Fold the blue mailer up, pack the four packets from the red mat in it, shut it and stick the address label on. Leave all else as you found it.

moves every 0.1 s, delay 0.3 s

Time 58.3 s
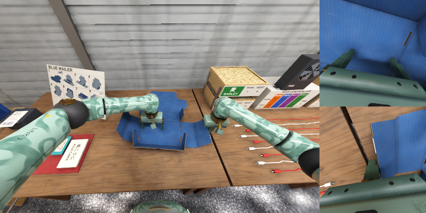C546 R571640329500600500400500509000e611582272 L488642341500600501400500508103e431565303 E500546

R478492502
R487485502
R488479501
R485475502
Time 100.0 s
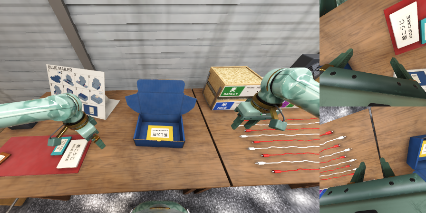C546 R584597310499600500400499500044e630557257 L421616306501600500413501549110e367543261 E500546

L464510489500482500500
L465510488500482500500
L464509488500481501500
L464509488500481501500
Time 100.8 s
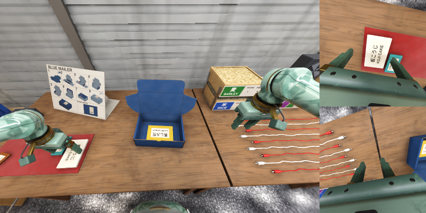C546 R584597310499600500400499500044e630557258 L391625296500600500400500496110e361544236 E500546

hold
L500499500
L500502500500500500496
L503518501500501500500
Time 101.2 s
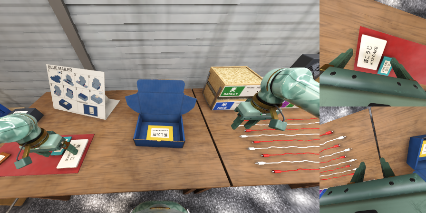C546 R584597310499600500400499500044e630557257 L389625296500600500400500492110e361544234 E500546

L506534502
L504534501
L501524500
L500514499
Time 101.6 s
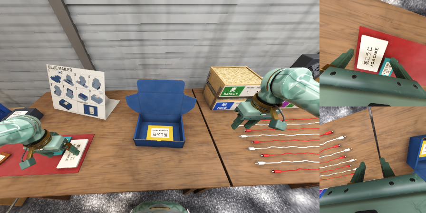C546 R584597310499600500400499500044e630557258 L390633296500600500400500493106e361545239 E500546

L500508499500500500497
hold
hold
L500500500500500500496
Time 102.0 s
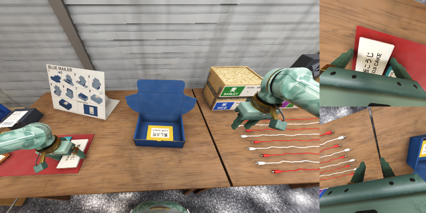C546 R584597310499600500400499500044e630557258 L390640296500600500400500493103e362547242 E500546

hold
L500500500500500500496
hold
L500500499501500500496
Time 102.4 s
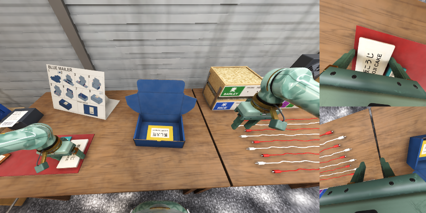C546 R584597310499600500400499500044e630557258 L390641297500600500400500493099e362547243 E500546

hold
L500499499500500500496
L501499500
L501499500500500500496
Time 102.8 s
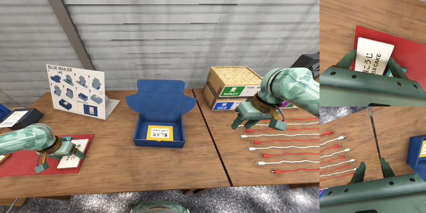C546 R584597310499600500400499500044e630557258 L390641296500600501400500493091e362547242 E500546

L500500500
L500500500500500500497
hold
hold
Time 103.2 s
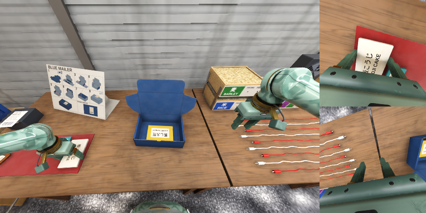C546 R584597310499600500400499500044e630557258 L390641296500600501400500493086e362547242 E500546

L500486500
L500472500
L500465500
L501466500
L505467502500503500500
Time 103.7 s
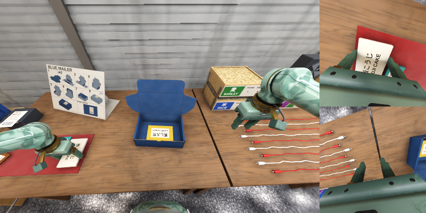C546 R584597310500600500400500500044e630557257 L390635296500600501400500493086e361545240 E500546

L510469503500506500500
L517474505500511500500
L523479507500516500500
L528486509499519500500
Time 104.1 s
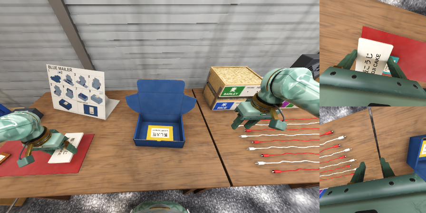C546 R584597310500600500400500500044e630557257 L392621297500600501400500498086e361543236 E500546

L530492510500520500500e504498528
L531497510500519500500
L532498510500519500500
L532500509500519499500
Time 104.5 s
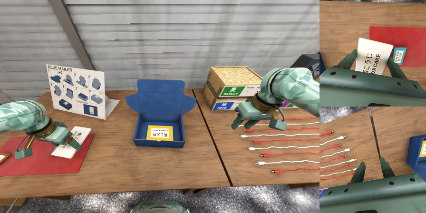C546 R584597310500600500400500500044e630557258 L404615301500600500403500524086e362543244 E500546

L532500510500519499500
L532500510500519500500
L532499510500519500500
L532499510501519499500
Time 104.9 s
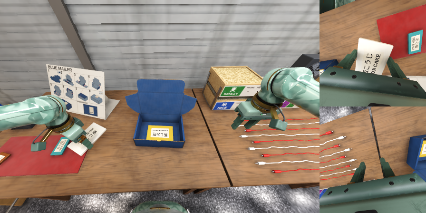C546 R584597310500600500400500500044e630557258 L417614305500600500414500550086e366542257 E500546

L531499509501519499500
L531499509500519499500
L532499510500519500500e520498529
L531500510500519500500e522498528
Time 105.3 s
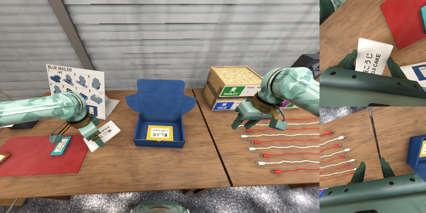C546 R584597310500600500400500500044e630557257 L431614309500600500431500573086e372543270 E500546

L531499510500519500500
L532499509501519499500
L532499510501519499500
L531499510500519499500
